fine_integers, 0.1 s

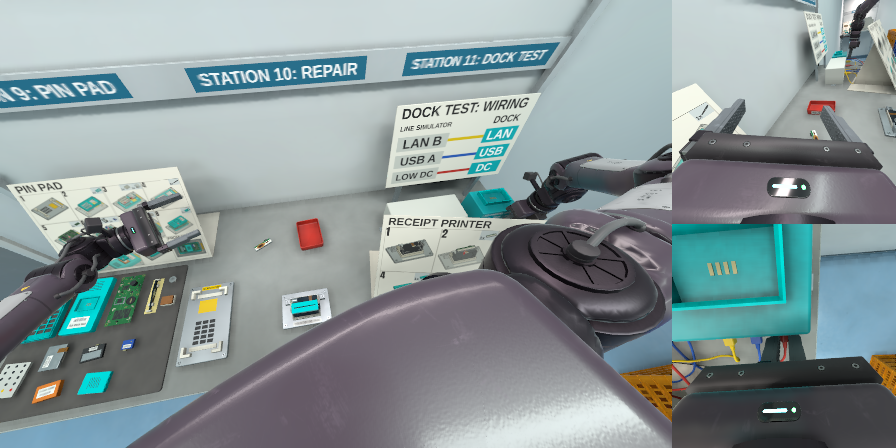R 188 -778 49, 14 -5 -99, -35 -94 0, 11. L 621 122 212, 9 -99 -7, -96 -7 -28, 110. Base. Camera 116 -40 689, 48 -29 -83, -51 -86 0
18850,-77842,4891,30566,-5442,2338,1093,62144,12183,21225,11836,-14440,14396,11000,0,0,0

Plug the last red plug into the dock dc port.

18752,-77858,4948,30582,-5416,2327,2693,62130,12195,21222,11837,-14444,14397,11000,-7,-6,5
